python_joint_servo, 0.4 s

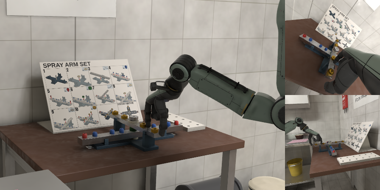R joints -37 -10 124 -25 -84 39, 446 182 89, 3 0 -100, 99 -10 3, 51, tips 19 12 147, 19 111 149, 8 52 89, -13 48 79. Torso joints 753. Base. Camera -762 998 487, 83 -52 -19, -53 -85 3
arm.servo_j([-0.638, -0.176, 2.163, -0.436, -1.459, 0.676])
arm.gripper.move(0.051)
arm.move_thumb(0.019, 0.012, 0.147)
arm.move_index(0.019, 0.111, 0.149)
arm.move_middle(0.008, 0.052, 0.089)
arm.move_ring(-0.013, 0.048, 0.079)
torso.move(0.753)
base.move(0.000, 0.000, 0.000)

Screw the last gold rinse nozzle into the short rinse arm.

arm.servo_j([-0.656, -0.181, 2.373, -0.431, -1.682, 0.602])
arm.gripper.move(0.049)
arm.move_thumb(0.019, 0.011, 0.147)
arm.move_index(0.019, 0.105, 0.148)
